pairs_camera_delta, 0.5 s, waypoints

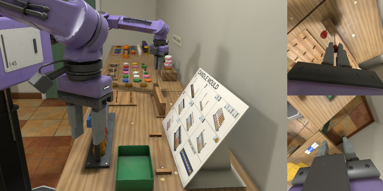R -113 78 472, -3 94 35, 91 17 -38, 42. L 82 -157 1292, -3 93 36, 76 25 -59, 13. Base. Camera 498, 2 -93 -35

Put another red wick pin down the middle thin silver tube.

R: position x=+0 y=+0 z=+0 | L: position x=-4 y=-90 z=-44 rotation rx=-0.2 ry=+0.1 rz=-0.4 grip=-7 | base forward=+0 left=+0 turn_left=+0.0
